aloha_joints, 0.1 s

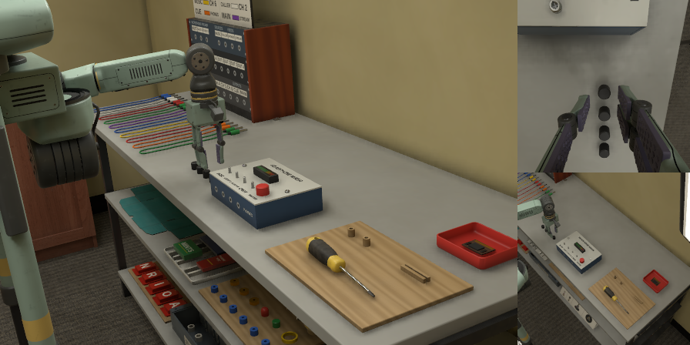R joints -86 96 82 110 81 95 69, 624 238 63, -1 -1 -100, -100 6 1, 36. Torso joints 610. Base. Camera -8 -1182 576, 44 83 -34, 86 -50 -8
[-1.504, 1.677, 1.436, 1.913, 1.415, 1.664, 1.205, 0.30, 0.610, 0.000, 0.000, 0.000]

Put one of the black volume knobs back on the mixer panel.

[-1.506, 1.665, 1.456, 1.924, 1.440, 1.648, 1.199, 0.30, 0.610, 0.000, 0.000, 0.000]
